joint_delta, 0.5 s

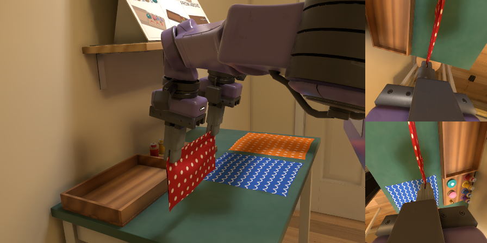R joints 100 12 94 98 -51 -118 45, 444 45 164, 20 -4 -98, 97 -16 20, 2. L joints 125 62 66 118 -51 -97 -17, 477 233 164, 20 -4 -98, -97 16 -20, 2. Torso joints 648. Base. Camera 252 758 373, 34 -91 -24, -94 -34 -5

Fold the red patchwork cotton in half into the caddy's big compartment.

R494510492516395500497498 L476503514511370597490498 B500500500
